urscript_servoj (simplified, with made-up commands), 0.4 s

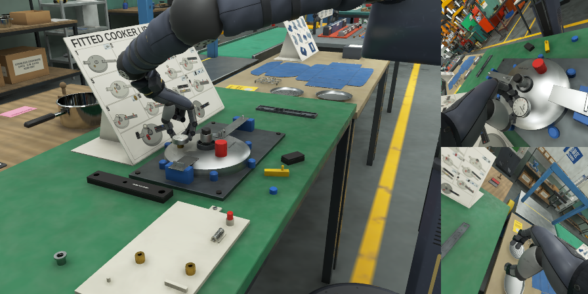R joints 85 102 -77 124 -100 61 -154, 420 -437 311, 0 0 -100, 100 0 0, 40, tips 15 19 124, 24 75 125, 6 74 125, -10 40 66, -21 39 60. L joints 73 47 -98 68 126 -74 -109, 511 271 72, 1 -1 -100, 46 89 -1, 16, tips 2 -33 121, 26 -68 126, 6 -59 123, -10 -43 56, -22 -42 51. Torso joints 815. Camera -139 1005 457, 53 -75 -39, -82 -58 -1
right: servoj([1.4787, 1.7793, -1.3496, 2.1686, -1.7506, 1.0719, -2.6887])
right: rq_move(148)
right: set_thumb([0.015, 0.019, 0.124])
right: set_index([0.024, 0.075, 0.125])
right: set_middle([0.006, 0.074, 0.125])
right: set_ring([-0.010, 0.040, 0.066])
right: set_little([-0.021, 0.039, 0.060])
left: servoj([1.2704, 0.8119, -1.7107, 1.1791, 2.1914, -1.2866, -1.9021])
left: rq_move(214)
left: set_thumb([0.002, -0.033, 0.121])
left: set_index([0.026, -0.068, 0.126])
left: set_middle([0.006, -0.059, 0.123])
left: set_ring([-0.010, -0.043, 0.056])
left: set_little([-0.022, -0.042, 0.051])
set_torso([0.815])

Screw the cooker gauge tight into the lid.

right: servoj([1.4798, 1.7825, -1.3479, 2.1741, -1.7507, 1.0738, -2.6864])
right: rq_move(147)
right: set_ring([-0.010, 0.040, 0.065])
left: servoj([1.2697, 0.8160, -1.7086, 1.1836, 2.1888, -1.2871, -1.9006])
left: rq_move(254)
left: set_thumb([0.017, -0.060, 0.112])
left: set_index([0.022, -0.044, 0.120])
left: set_middle([0.005, -0.046, 0.119])
